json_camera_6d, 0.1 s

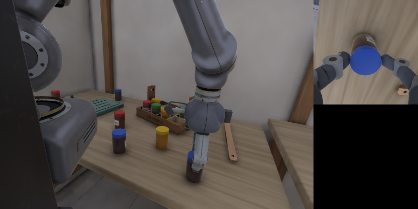R 115 147 449, -4 92 40, 20 -38 90, 47, tips 0 -36 176, 30 125 157, 0 34 178, -30 125 157. Base. Camera 364, 5 -94 -33
{"arm": {"position": [0.115, 0.147, 0.449], "rotation": [-0.978, -0.118, 0.172, 0.205, -0.380, 0.902], "gripper": 0.047, "thumb": [0.000, -0.036, 0.176], "index": [0.030, 0.125, 0.157], "middle": [0.000, 0.034, 0.178], "ring": [-0.030, 0.125, 0.157]}, "base": [0.000, 0.000, 0.000]}

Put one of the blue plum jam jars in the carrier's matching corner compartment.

{"arm": {"position": [0.115, 0.147, 0.449], "rotation": [-0.978, -0.118, 0.172, 0.205, -0.380, 0.902], "gripper": 0.031, "thumb": [0.000, -0.028, 0.174], "index": [0.030, 0.121, 0.160], "middle": [0.000, 0.020, 0.174], "ring": [-0.030, 0.122, 0.159]}, "base": [0.000, 0.000, 0.000]}
